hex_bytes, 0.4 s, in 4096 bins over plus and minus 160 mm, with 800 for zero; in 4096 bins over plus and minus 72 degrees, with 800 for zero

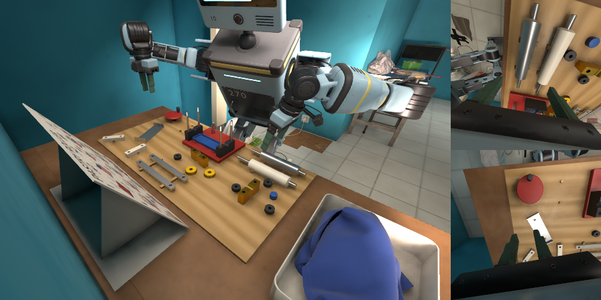R -317 289 890, 0 100 0, 84 0 -54, 32. L 164 359 600, -21 96 18, -66 0 -75, 92. Base. Camera 470, 1 55 83, 100 -2 0

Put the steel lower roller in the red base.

800800800800800800B669A276B8E88028117FE296800800800
